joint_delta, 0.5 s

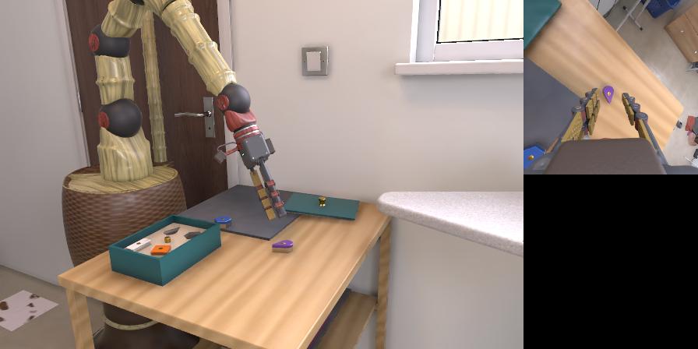R joints 1 -1 43 100 -1 13 -51, 619 -14 99, 43 -2 -90, 70 -63 35, 47. Torso joints 113. Camera 1128 -768 436, -57 78 -27, 81 58 -3

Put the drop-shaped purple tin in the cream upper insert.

R503558474449513590487500
